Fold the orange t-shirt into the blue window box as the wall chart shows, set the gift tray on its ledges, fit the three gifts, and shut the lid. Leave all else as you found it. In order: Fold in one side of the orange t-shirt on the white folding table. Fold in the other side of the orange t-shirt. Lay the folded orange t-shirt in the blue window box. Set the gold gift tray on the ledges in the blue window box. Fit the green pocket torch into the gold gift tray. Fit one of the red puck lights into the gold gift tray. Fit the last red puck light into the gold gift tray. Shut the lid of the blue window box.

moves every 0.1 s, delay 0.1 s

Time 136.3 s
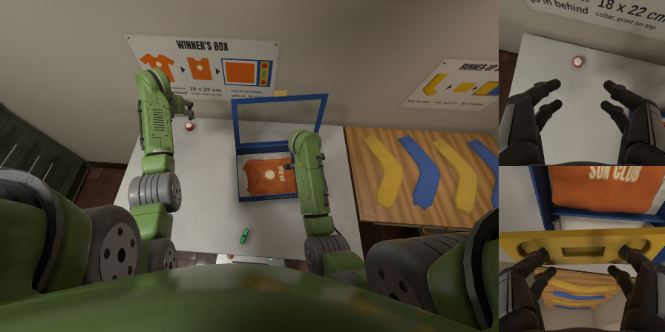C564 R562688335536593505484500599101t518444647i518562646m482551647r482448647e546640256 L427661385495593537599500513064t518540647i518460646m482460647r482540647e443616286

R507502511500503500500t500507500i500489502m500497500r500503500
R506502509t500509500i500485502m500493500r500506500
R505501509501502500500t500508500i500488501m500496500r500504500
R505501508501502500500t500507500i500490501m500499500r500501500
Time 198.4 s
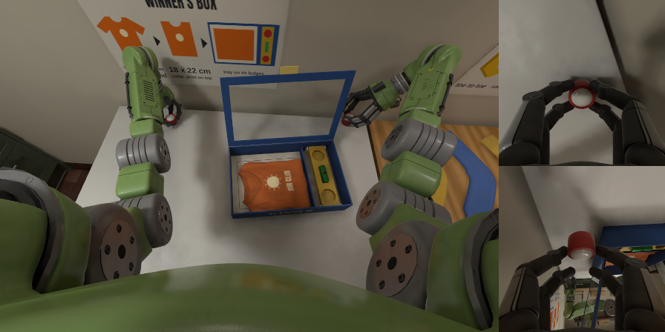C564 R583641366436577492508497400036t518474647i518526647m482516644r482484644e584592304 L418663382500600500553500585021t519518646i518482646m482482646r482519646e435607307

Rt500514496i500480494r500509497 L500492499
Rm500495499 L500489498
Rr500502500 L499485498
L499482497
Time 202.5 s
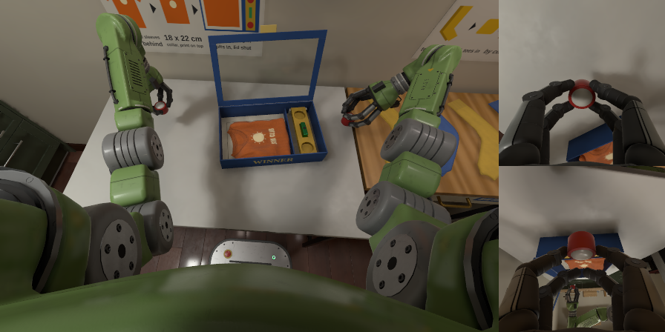C564 R582641366437578494506496400036t518474647i518526647m482509642r482491642e583594302 L418640377500600500553500585021t519518646i518482646m482482646r482519646e435597304

R493496499500507496500
R492497499500508496500e491511493
R492497500500508495500e490509492
R492496500500509494500e489511494 Lt499489496i501515494m501513495r501484494
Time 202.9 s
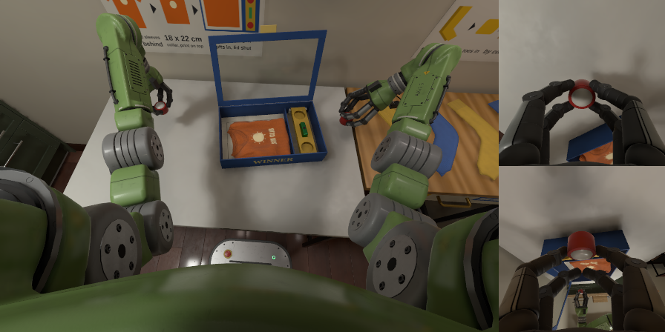C564 R580640367442582501494496400035t518474647i518526647m482508642r482491642e578599298 L418641377500600500553500585021t519518646i518482646m482482646r482519646e435597304

R491497500499510494500i500482495m500501500r500499500e489513495
R489496502499510494500e488511495
R488496503499510493500e488509496
R488497503498511492500e487510499 Le500499502
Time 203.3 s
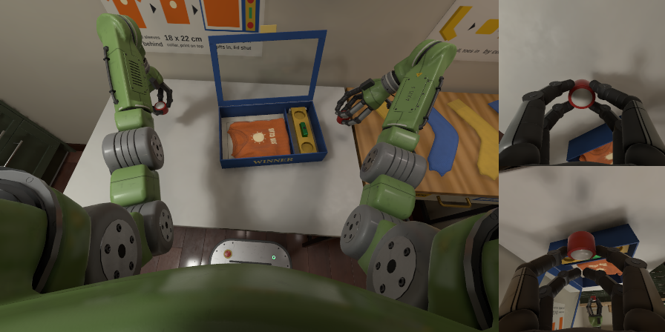C564 R575638368453588509477497403036t518474647i518526647m482509642r482491642e573604296 L418640377500600500553500585021t518518646i518482646m482481646r482518646e435597304

R488498504497511492500
R488497505497511493500
R487497505497512494500
R487498505498512494500i500481494m500499500r500501500e487502501
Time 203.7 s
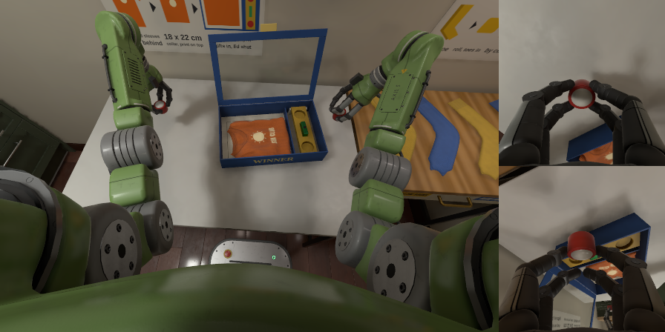C564 R571637371463592511462496408036t518474647i518526647m482509642r482491642e568606296 L418639377500600500553500585021t518518646i518482646m482481646r482518646e435596304

R487498506498512495500
R487497506498513497500
R487498506498514497500
R488498507499513498500
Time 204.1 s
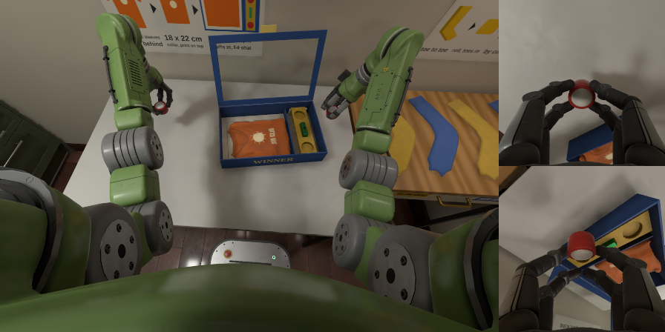C564 R565637374473595515442496419035t518474647i518526647m482508642r482491642e563608297 L418640377500600500553500585021t518518646i518482646m482481646r482518646e435596304

R488498507499513499500i500482495m500501500r500499500
R488498506499513499500
R489498506500514499500
R489499507500514500500
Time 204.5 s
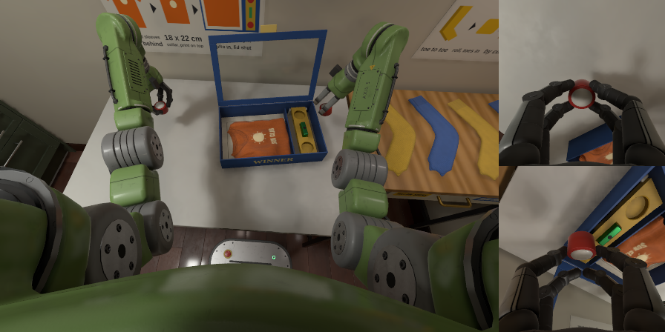C564 R560637377478596518428496430036t518474647i518526647m482509642r482491642e559610298 L418640377500600500553500585021t518518646i518482646m482481646r482518646e435596304

R489499507500513500500
R489500506501513500500
R490500506502513501500i500481494m500499500r500501500
R491500505502513502500
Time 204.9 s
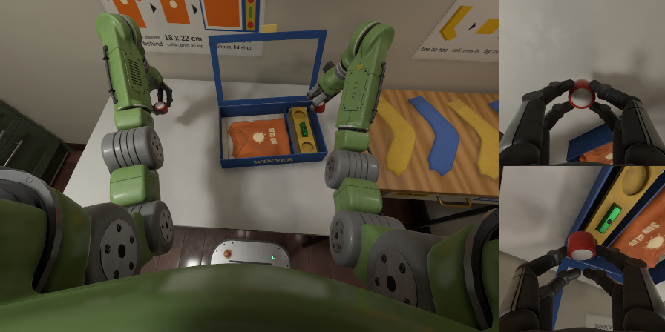C564 R555637382482596524414497449035t518474647i518526647m482509642r482491642e556613299 L418640377500600500553500585021t518518646i518482646m482481646r482518646e435596304

R492500505503513502500
R493501504504513502500
R493501503504513502500
R494502503505513502500i500482495m500501500r500499500
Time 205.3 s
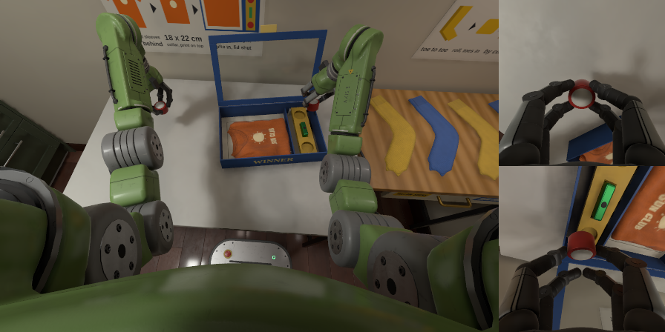C564 R552638384485594531407496465035t518474647i518526647m482508642r482491642e554616297 L418640377500600500553500585021t518518646i518482646m482481646r482518646e435596304

R494502502507512502500
R495502501508511502500
R496501501508511501500
R496503500508511501500
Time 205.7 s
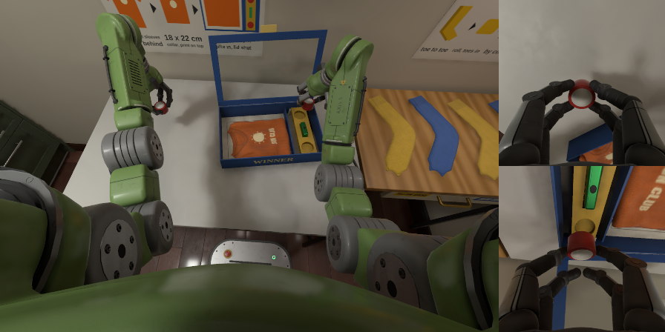C564 R550639386489590542402496482036t518474647i518526647m482509642r482491642e551622292 L418640377500600500553500585021t518518646i518482646m482481646r482518646e435596304

R496503500508510501500
R498503499508510501500i500481494m500499500r500501500
R498503499508509500500
R498504499508508500500
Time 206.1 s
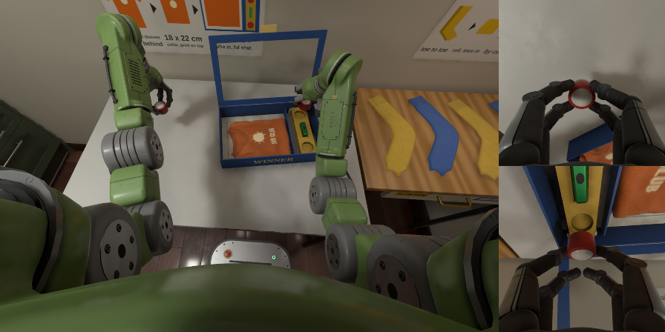C564 R549640386495584554400496497035t518474647i518526647m482509642r482491642e549628286 L418640377500600500553500585021t518518646i518482646m482481646r482518646e435596304

R498503499507508500500
R499503498507508500500
R499504498506506500500i500482495m500501500
R500507499504504500500
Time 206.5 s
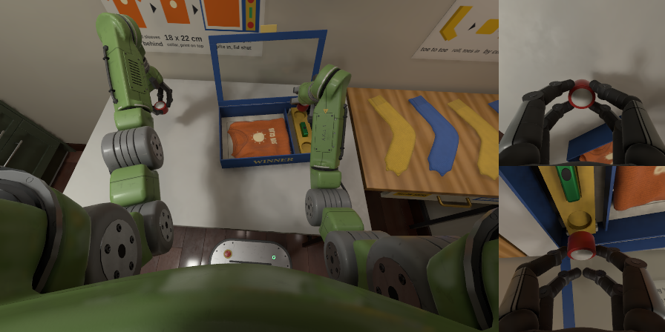C564 R548642387502578563400496508035t518474647i518526647m482508642r482491642e547632280 L418640377500600500553500585021t518518646i518482646m482481646r482518646e435596304

R500508499
R500509499r500499500
R501508499
R501506499
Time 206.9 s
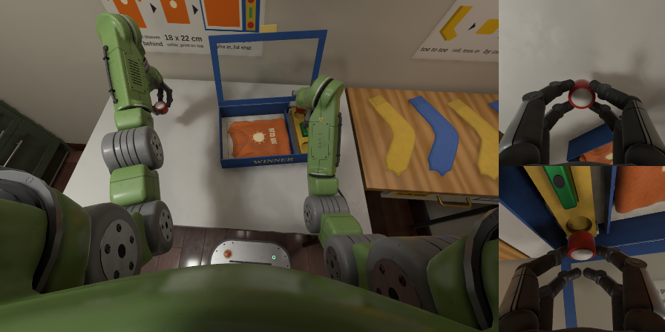C564 R548645387504576565401496511036t518474647i518526647m482509642r482491642e547634278 L418640377500600500553500585021t518518646i518482646m482481646r482518646e435596304

R500503499
R500501499
Ri500481494m500499500r500501500
hold
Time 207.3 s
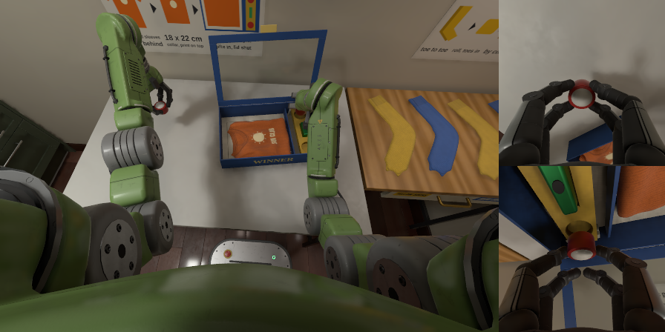C564 R548647387504576564401496511035t518474647i518526647m482508642r482491642e547634277 L418640377500600500553500585021t518518646i518482646m482481646r482518646e435596304

hold
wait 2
R502499499i500482495m500501500r500499500
hold
hold
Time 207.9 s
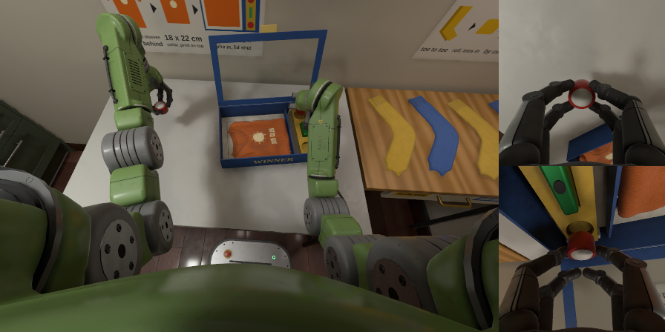C564 R548647387504576564401496511036t518474647i518526647m482509642r482491642e547634277 L418640377500600500553500585021t518518646i518482646m482481646r482518646e435596304

hold
R501501499
R502503499
R502504498i500481494m500499500r500501500
R501504498
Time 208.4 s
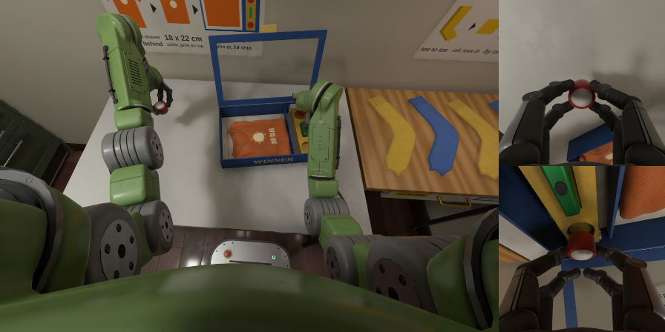C564 R548648387504576564401496511035t518474647i518526647m482509642r482491642e547634277 L418640377500600500553500585021t518518646i518482646m482481646r482518646e435596304

R501504499
R500504499
R500503499 Li501515494m501513495r501485494
Ri500482495m500501500 Li501515494m501513495r501485494
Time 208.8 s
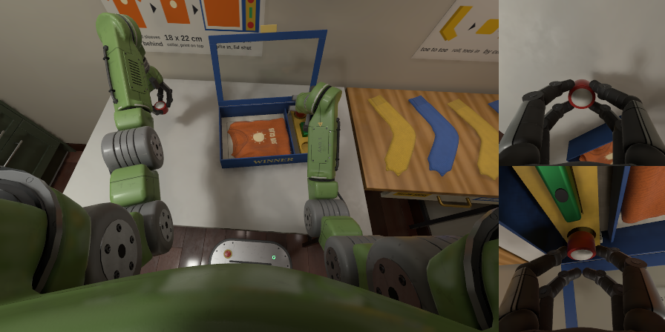C564 R548650387504576564401496511035t518474647i518526647m482508642r482491642e547635276 L418640377500600500553500585021t518518646i518482646m482481646r482518646e435596304

R501500499 Li501515494m501513495r501485494
Li501515494m501513495r501485494
Li501515495m501513496r501485495
Li501515495m501514496r501485495
Li501515494m501514495r501485494
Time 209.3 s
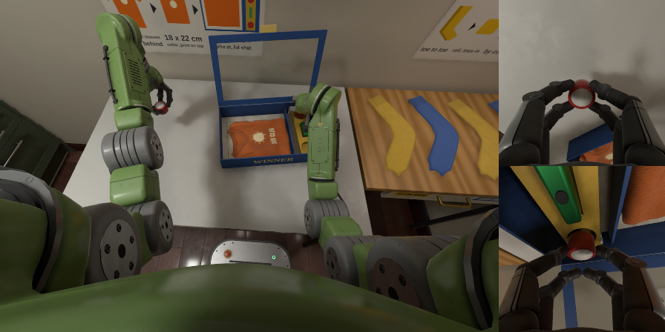C564 R549651387504576564401496511036t518474647i518526647m482509642r482491642e547635276 L418640377500600500553500585021t518518646i518481646m482481646r482518646e435596304

R500501499
R500502499
R500503499
R500504499
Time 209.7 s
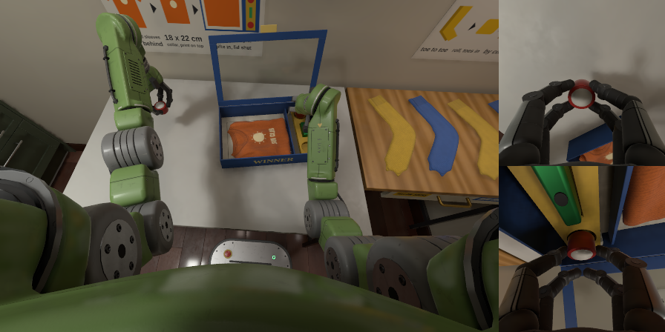C564 R548652387504576565401496511035t518474646i518526647m482509642r482491642e547635276 L418640377500600500553500585021t518518646i518481646m482481646r482518646e435596304

R500504498
R500503499
R501502499
R501502499
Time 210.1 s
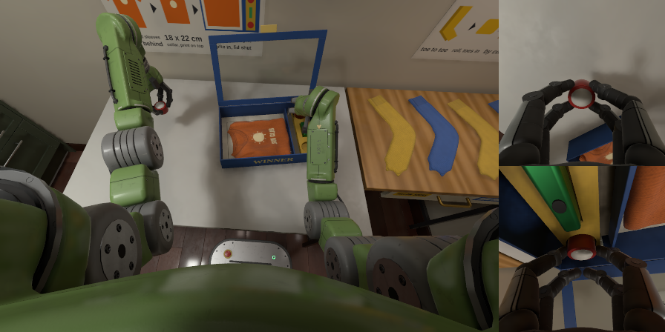C564 R548653387504576565401496511035t518474646i518526647m482509642r482491642e547636275 L418640377500600500553500585021t518518646i518481646m482481646r482518646e435596304

hold
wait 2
Rt500507498i500491498
Rt500499500i500499500
Ri500501500m500501500r500499500
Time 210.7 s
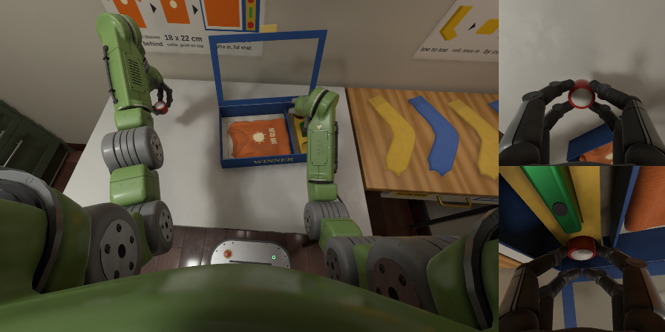C564 R548654387504576564401496511038t518473647i518527647m482509642r482491642e547636275 L418640377500600500553500585021t518518646i518481646m482481646r482518646e435596304

Rt500498500i500501500m500502500r500498500
Rt500498500i500502500m500503500r500497500
Rt500498500i500502500m500503501r500497501 Li501515494m501514495r501485494
Li501515494m501514495r501485494
Rt500501500i500500499m500509502r500491502 Li501515494m501514495r501485494
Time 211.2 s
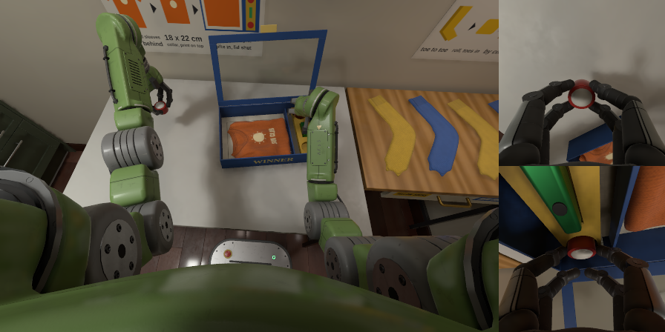C564 R548654387504576565401496511042t518471647i518529647m482512642r482489642e547636275 L418640377500600500553500585021t518518646i518481646m482481646r482518646e435596304

Rt500497500i500503500m500516503r500484503 Li501515494m501514495r501485494
R500499498t500498500i500502500m500516503r500484503 Li501515494m501514495r501485494
Rm500512502r500488502 Li501515494m501514495r501485494
R500499498m500506501r500493501 Li501515494m501514495r501485494
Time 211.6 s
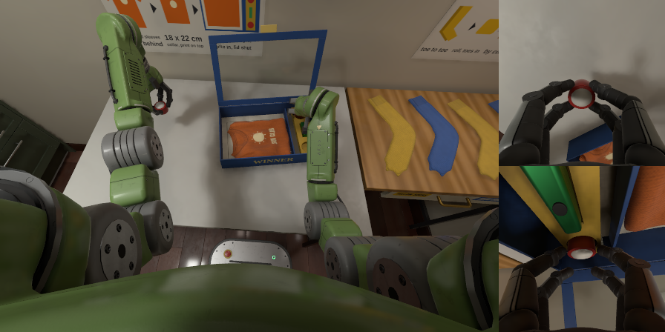C564 R548654387504576564401496511046t518469647i518531647m482528646r482473646e547636275 L418640377500600500553500585021t518518646i518481646m482481646r482518646e435596304

R500497498m500503501 Li501515494m501514495r501485494
R500495499 Li501515494m501514495r501485494
R500492498 Li501515494m501514495r501485494
R500489497 Li501515494m501514495r501485494
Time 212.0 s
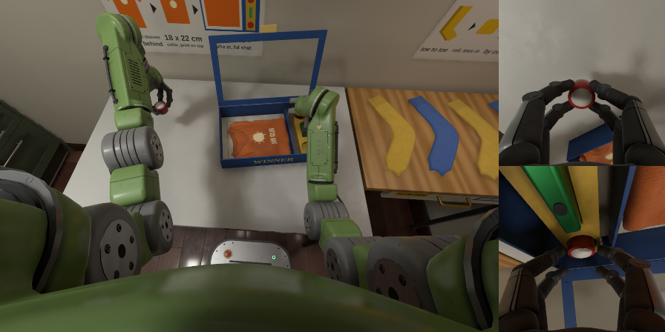C564 R548652386504576564401496511046t518469647i518531647m482531646r482469646e547635275 L418640377500600500553500585021t518518646i518481646m482481646r482518646e435596304

R500487496 Li501515494m501514495r501485494
R501485495 Li501515494m501514495r501485494
R501484494 Li501515494m501514495r501485494
R501483494 Li501515494m501514495r501485494
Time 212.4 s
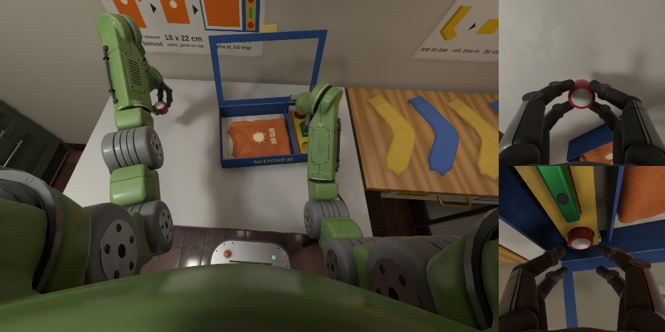C564 R548646384504576565401496511046t518469647i518531647m482531647r482469646e547634276 L418640377500600500553500585021t518518646i518481646m482481646r482518646e435596304

R501486495 Li501515495m501514495r501485495
Li501515495m501514495r501485495
R501498499 Li501515494m501514495r501485494
Li501515494m501514495r501485494
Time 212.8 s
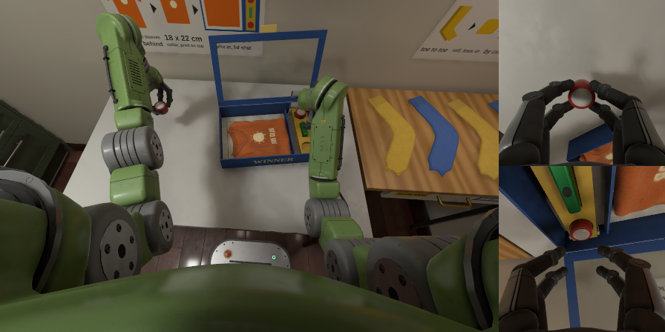C564 R548642383504576565401496511046t518469647i518531647m482531647r482469646e547634276 L418640377500600500553500585021t518518646i518481646m482481646r482518646e435596304

Li501515494m501514495r501485494
R501498499499498499500 Li501515494m501514495r501485494
R501495498498495497500 Li501515494m501514495r501485494
R503493496498494495500 Li501515494m501514495r501485494
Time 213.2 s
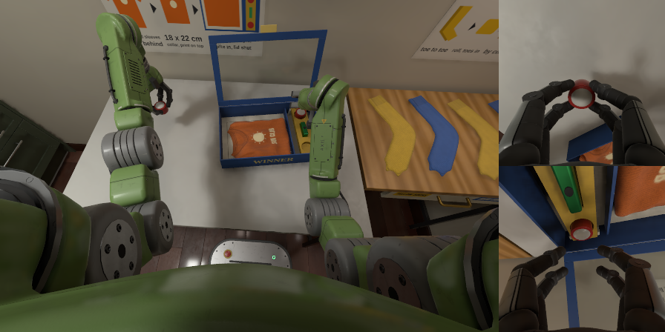C564 R549641383503577563400498507046t518469647i518531647m482531647r482469646e547633277 L418640377500600500553500585021t518518646i518481646m482481646r482518646e435596304

R505491495497493494500 Li501515495m501514495r501485495
R507490495496491494500 L504499496500501500500i501515495m501514495r501485495
R509490495496490494500 L511498492500502500500i501515495m501514495r501485495
R513489493496489493500t500501500i500499500m500499500r500500501 L518498489500503500500i501515494m501514495r501485494
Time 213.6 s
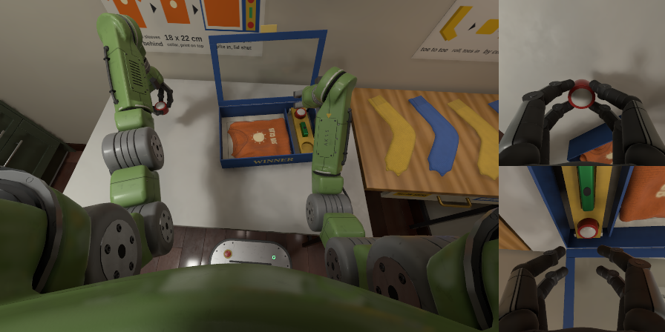C564 R551638381503580560400508494046t518469647i518531647m482531647r482469646e549631280 L420640376500600500555500584021t518518646i518481646m482481646r482518646e437597302

R516489492496489492500 L522497488500504500500i501516494m501514495r501485494
R519489492495488492500 L525497488500504500500i501516494m501514495r501485494
R522488491495488492500r500501500 L528497487500504500500i501515494m501514495r501485494
R525488491495487491500 L530498486500505500500i501515494m501514495r501485494
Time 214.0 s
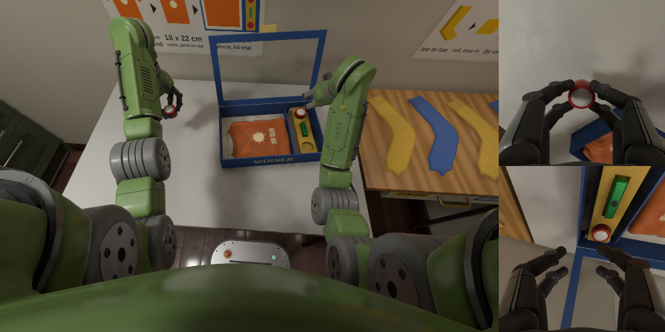C564 R559633378502584555405518475045t518469647i518530647m482530647r482469647e552627283 L430639371500600501560500580021t518518646i518481646m482481646r482518646e441598297

R528489491495487491500e506494505 L533498486500505500500i501515494m501514495r501486494e514497487
R530488491495487491500e507497505 L535497486499505500500i501515495m501514495r501486495e514494487
R532489490494487491500 L538497485499506500500i501515495m501514495r501486495
R534490490494486490500t500501500i500499500m500499500r500501500 L541498485500506499500i501515494m501514495r501485495
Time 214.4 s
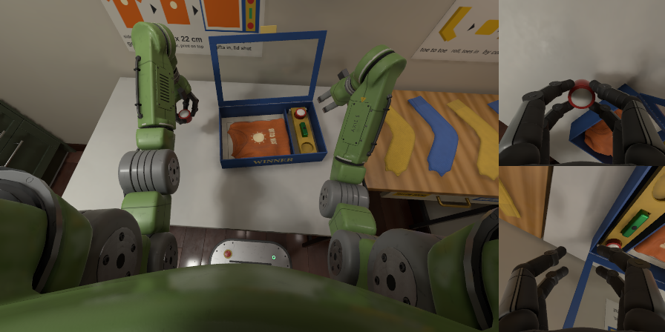C564 R572629374503587549415528455045t518470647i518530647m482530647r482469647e557624286 L446639365499600500566500575021t518518646i518481646m482481646r482518646e448598291

R534490491495486490500 L542498486500506499500
R534491491495487491500 L544497486499506500500
R533491492495487491500 L546497486499506500500
R532493493495488491500t500501500i500499500m500499500r500501500 L547498486500506499500
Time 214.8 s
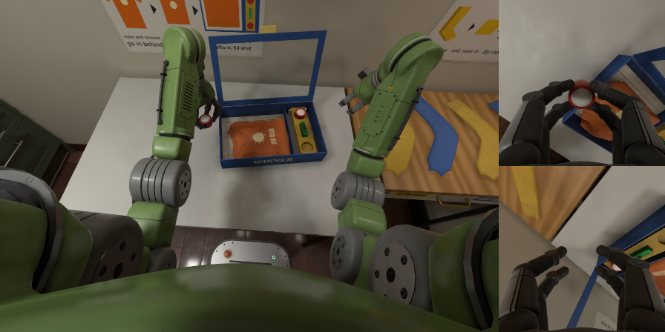C564 R587625370506590543431535437043t518470647i518530647m482530647r482470647e564618288 L465638359499600500573501569021t518518646i518481646m482481646r482518646e454599286

R530494493495488491500 L548498487500507499500
R528495493496488491500 L548499487500507499500
R525495495496489492500 L547499488500507499500
R523496496496490493500i500499500r500501500 L547499489500507500500
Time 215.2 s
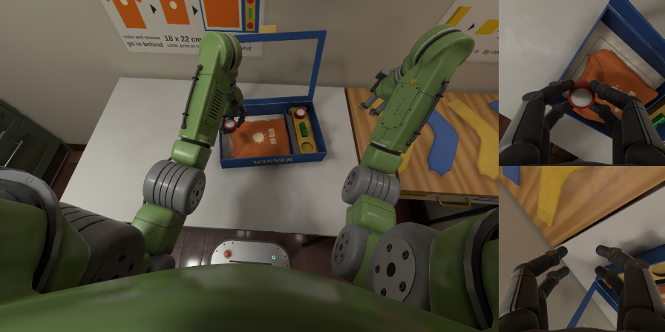C564 R600624368510592538448537423041t518471647i518529647m482529647r482471647e568613289 L486638354500600500580500561021t518518646i518481646m482481646r482518646e462599284

R520497496497491493500 L547499490500507500500
R517498497497492494500 L546499491500507499500
R514498498497493495500 L545499492500507499500
R509498498498495496500e503498502 L542500492500507499500e520493505
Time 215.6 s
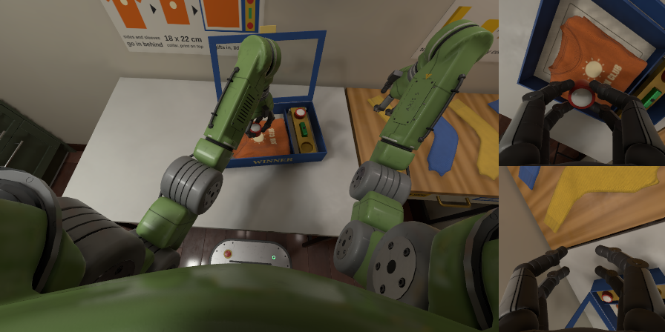C564 R608623367513593535461537415041t518471647i518528647m482529647r482472647e571610290 L507638350499600500586501552021t518518646i518481646m482481646r482518646e471598286

R503499498 L540501493500507499500
L538501494500507499500
L536501494500507499500
L533501495500507499500
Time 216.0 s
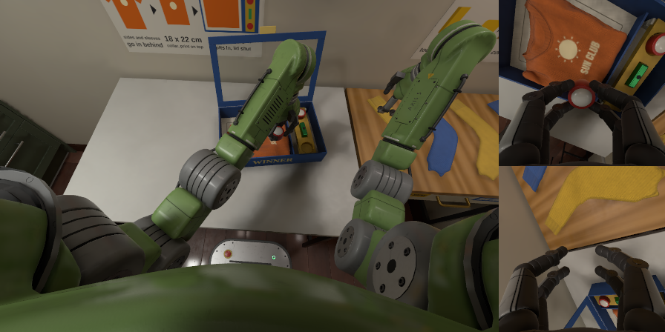C564 R609624367514593534464537415041t518471647i518528647m482529647r482472647e572611290 L525639348499600500591501542021t518518646i518481646m482481646r482518646e479596289

L531502496501507499500
L527503497501507499500
L524503497500507499500
L522503498500506499500
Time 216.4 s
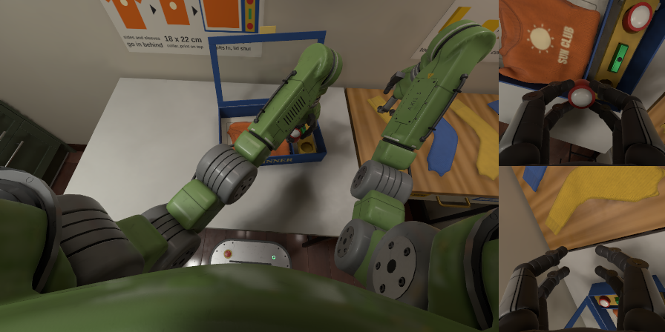C564 R609624367514593534464537415041t518471647i518528647m482529647r482472647e571611290 L538641346499600499595501532021t518518646i518481646m482481646r482518646e487595291

L519503499501506499500
L517504498501506499500
L513504499500506499500
L511504499500506499500
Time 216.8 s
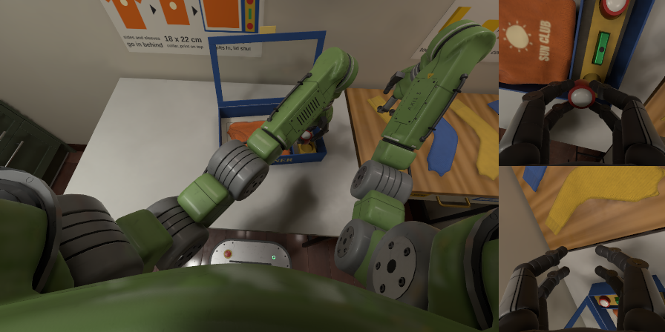C564 R609624367514593534464537415041t518471647i518528647m482529647r482472647e571611290 L546643346500600500597500523021t518518646i518481646m482481646r482518646e492594292

L509504499500505500500
L507504499500505500500
L505504499501505499500
L503505499501504499500
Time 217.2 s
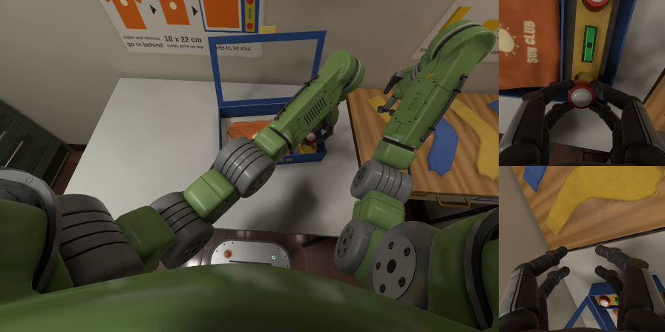C564 R609624367514593534464537415041t518471647i518528647m482529647r482472647e571611290 L550645346500600500599500515021t518518646i518481646m482481646r482518646e494594293

L501505499500504500500
L500504499500504500500
L500503499500504499500
L500505499
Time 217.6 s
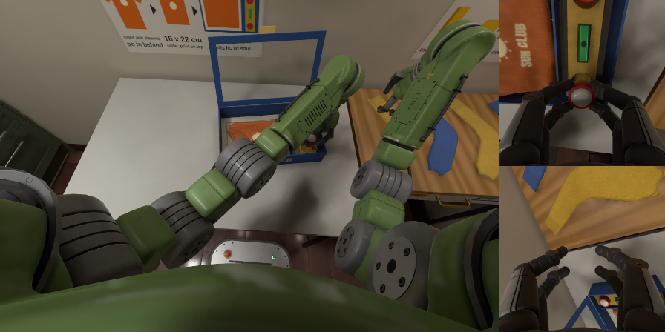C564 R609624367514593534464537415041t518471647i518528647m482529647r482472647e571611290 L550647346500600500600500509021t518518646i518481646m482481646r482518646e495595293

L499507499
L499507499
L499505499
L499502499
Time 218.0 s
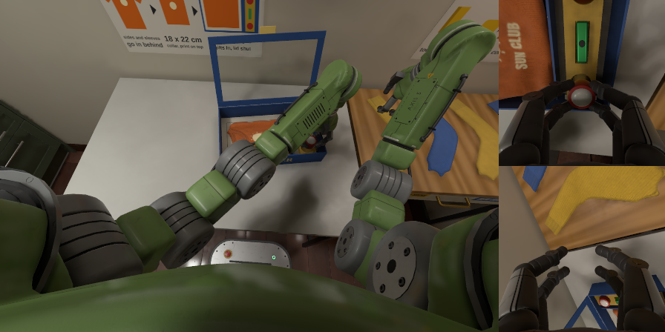C564 R609624367514593534464537415041t518471647i518528647m482529647r482472647e571611290 L551650346500600500600500509021t518518646i518481646m482481646r482518646e495597293

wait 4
L498499499
R498498499 Li501515495m501514495r501485495
L498499499i501515495m501514495r501485495
R498499499 Li501515495m501514495r501485495
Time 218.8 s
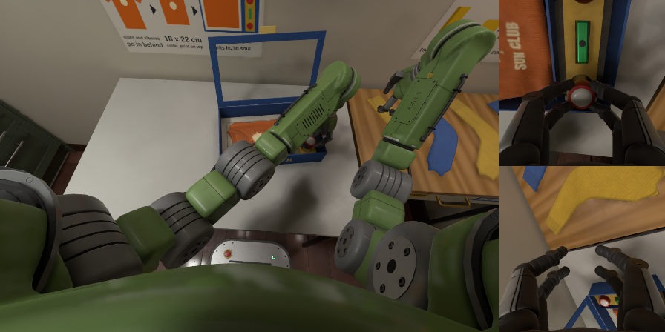C564 R609623367514593534464537415041t518471647i518528647m482529647r482472647e571611290 L550651346501600500600500509021t518518646i518481646m482481646r482518646e495597293

Li501515494m501514495r501485494
hold
L498500499
L498502499
L498503499
L498504499
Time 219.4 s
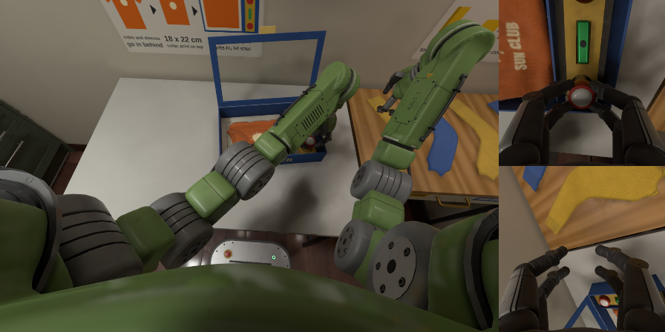C564 R609623367514593534464537415041t518471647i518528647m482529647r482472647e571611290 L550651346500600500600500509021t518518646i518481646m482481646r482518646e494597293

L498504499
L498504499
L499503499
hold
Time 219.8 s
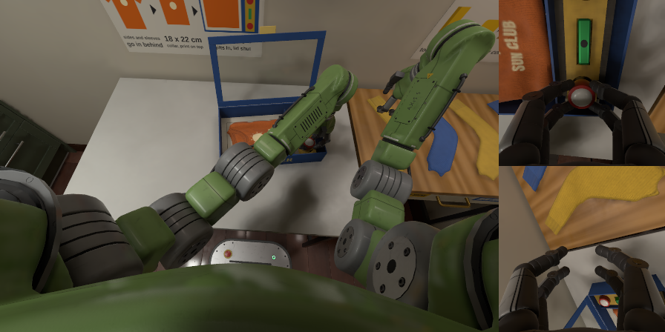C564 R609623367514593534464537415041t518471647i518528647m482529647r482472647e571611290 L550654346500600500600500509021t518518646i518481646m482481646r482518646e494599293

L499499500
hold
hold
hold
L499501498
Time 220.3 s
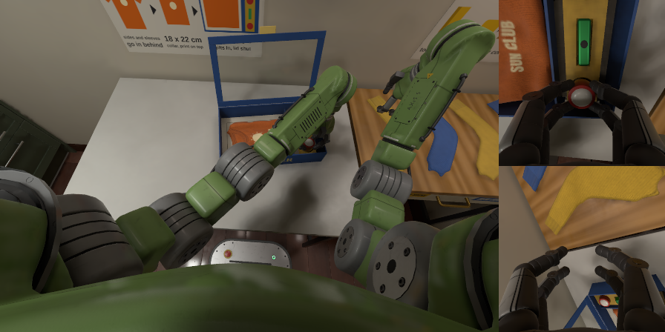C564 R609623367514593534464537415041t518471647i518528647m482529647r482472647e571611290 L550654347501600500600500509021t518518646i518481646m482481646r482518646e494599293

L499502498
L499503499
L499504499
L499504499i501515495m501514495r501485495
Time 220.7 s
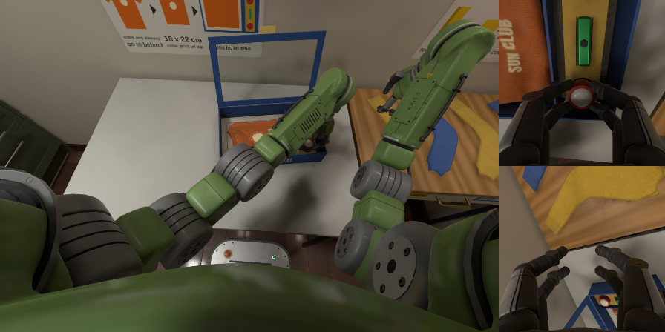C564 R609623367514593534464537415041t518471647i518528647m482529647r482472647e571611290 L550656347500600500600500509021t518518646i518481646m482481646r482518646e494599293

L499504499i501515495m501514495r501485495
L499502499i501515495m501514495r501485495
L499501499i501515495m501514495r501485494
hold
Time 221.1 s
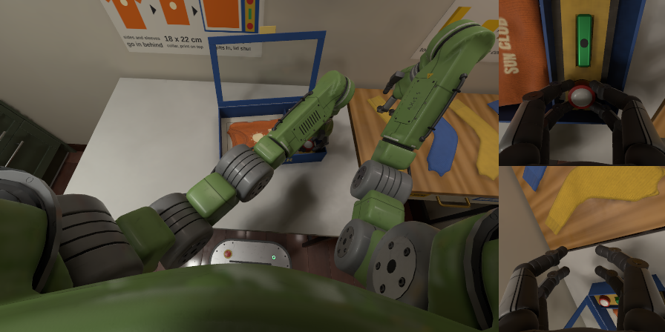C564 R609623367514593534464537415041t518471647i518528647m482529647r482472647e571611290 L550657347500600500600500509021t518518646i518481646m482481646r482518646e494600293

L498500499
hold
L499499499
Lt500492497i501512496m501511496r501489496
Lt500497499i500504499m500504499r500496499
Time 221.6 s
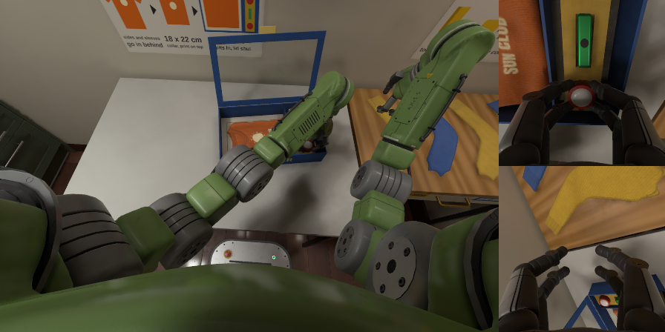C564 R609623367514593534464537415041t518471647i518528647m482529647r482472647e571611290 L550657347501600500600500509021t519518646i518481646m482481646r482518646e494600293

Lt500501500i500499500m500499500r500501500
Lt500501500i500499500m500499500r500501500
Lt500502500i500498500m500498500r500502500
Lt500502500i500498500m500498500r500502500
hold
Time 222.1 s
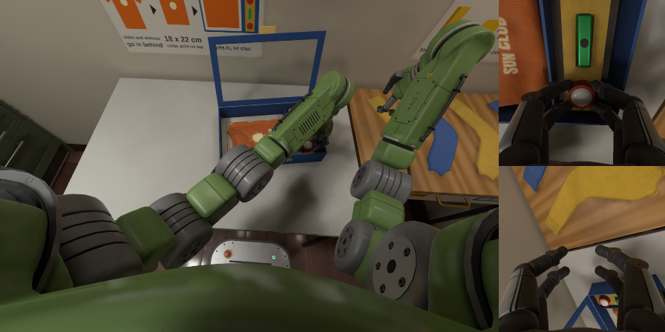C564 R609623367514593534464537415041t518471647i518528647m482529647r482472647e571611290 L550657347500600500600500509026t519521647i518478647m482478646r482521647e494600293

hold
Lt500502500i500498500m500498500r500502500
Lt500504500i500496500m500497500r500504500
Lt500504500m500497500r500504500
Lm500497500
